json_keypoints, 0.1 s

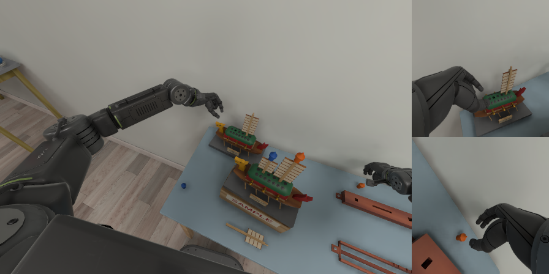R 558 -535 89, 2 -27 -96, 100 -2 3, 33, tips 13 17 104, 20 62 105, 5 62 105, -8 34 56, -18 33 50. L 605 87 249, -10 -58 -81, -97 24 -5, 11, tips 13 -22 104, 13 -56 105, 5 -37 62, -8 -34 55, -18 -33 50. Base. Head 15 52. Camera 127 18 714, 59 15 -79, 25 -97 0
{"right": {"points": [555.8, -502.3, 204.1, 531.7, -534.4, 88.0, 584.5, -535.4, 89.4], "thumb": [12.9, 16.8, 104.1], "index": [19.9, 62.3, 105.3], "middle": [5.0, 62.2, 105.0], "ring": [-8.2, 33.7, 55.9], "little": [-18.0, 32.6, 49.8]}, "left": {"points": [617.2, 157.1, 345.6, 590.0, 91.2, 247.9, 620.5, 83.7, 249.5], "thumb": [12.8, -22.4, 104.5], "index": [12.7, -56.1, 105.1], "middle": [5.2, -36.6, 61.9], "ring": [-8.0, -33.9, 55.5], "little": [-17.8, -32.7, 50.1]}, "base": [0.0, 0.0, 0.000], "head": [0.254, 0.909]}

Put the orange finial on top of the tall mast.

{"right": {"points": [559.9, -514.9, 185.6, 532.1, -542.3, 69.0, 584.9, -544.9, 69.1], "thumb": [13.0, 16.5, 104.1], "index": [19.9, 62.6, 105.4], "middle": [5.0, 62.3, 105.1], "ring": [-8.2, 33.7, 55.3], "little": [-17.8, 32.6, 49.8]}, "left": {"points": [617.2, 157.2, 345.6, 590.2, 91.2, 247.9, 620.1, 83.8, 249.5], "thumb": [12.7, -22.5, 104.5], "index": [12.6, -55.8, 105.0], "middle": [5.6, -35.9, 62.1], "ring": [-8.0, -33.9, 55.2], "little": [-17.5, -32.8, 49.9]}, "base": [-0.1, -0.2, 0.000]}
